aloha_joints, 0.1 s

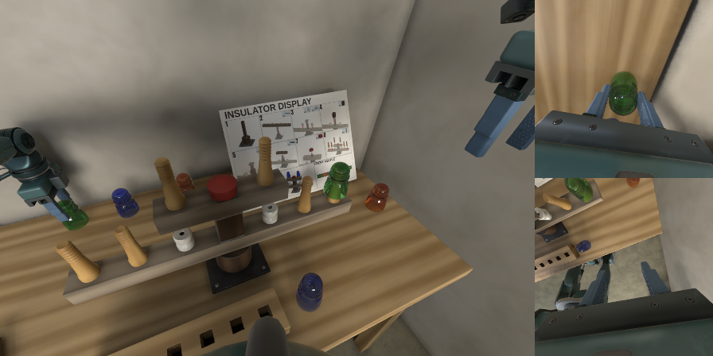R joints 138 62 -107 108 -61 107 33, 372 -298 376, 1 0 -100, 24 -97 0, 59. L joints 83 48 -106 32 107 -76 94, 542 548 60, 0 -2 -100, 93 36 -1, 47. Torso joints 355. Base. Head 0 40. Camera 114 0 532, 76 0 -64, 0 -100 0
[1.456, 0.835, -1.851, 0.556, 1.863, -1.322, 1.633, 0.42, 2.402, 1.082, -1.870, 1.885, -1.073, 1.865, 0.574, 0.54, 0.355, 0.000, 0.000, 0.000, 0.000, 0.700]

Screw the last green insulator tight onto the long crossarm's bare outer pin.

[1.573, 0.927, -1.853, 0.737, 1.801, -1.388, 1.729, 0.33, 2.403, 1.084, -1.869, 1.887, -1.073, 1.866, 0.574, 0.54, 0.355, 0.000, 0.000, 0.000, 0.003, 0.702]
